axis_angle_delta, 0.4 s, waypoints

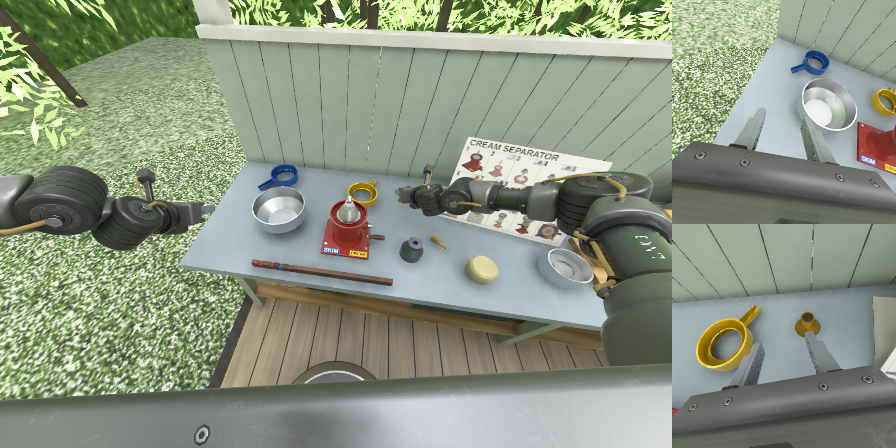R 731 -294 869, 81 2 -59, 2 -100 0, 58. L 545 341 1009, 77 -2 -64, -3 -100 0, 50. Base. Camera 126 -3 1449, 62 -3 -78, -4 -100 0

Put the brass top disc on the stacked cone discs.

right position: 3.7 -4.3 -3.0; rotation: 0.00 -0.15 -0.99 7.8
left position: 0.0 0.0 0.0
base: 0.0 0.0 0.0
